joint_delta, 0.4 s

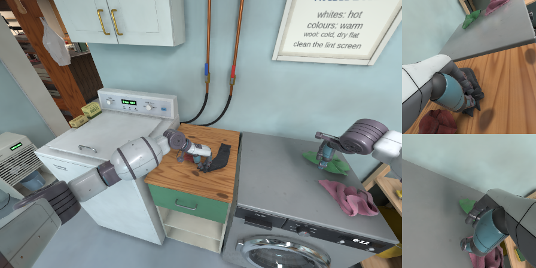R joints 81 69 -74 107 46 -70 69, 709 -439 1009, -1 0 -100, 91 -42 -1, 36, tips 21 30 153, 30 86 154, 6 86 154. L joints 60 38 -55 91 74 -54 -27, 725 83 873, 5 -9 -99, -46 88 -10, 0, tips 21 -47 154, 30 -68 155, 5 -64 155. Torso joints 531. Base. Head 9 37. Camera 160 13 1521, 79 12 -61, 15 -99 0

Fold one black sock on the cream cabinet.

R500500500500500500500501t500500500i500501500m500501500 L496495503495505509493500t504469487i499519492m501511494 B500500500
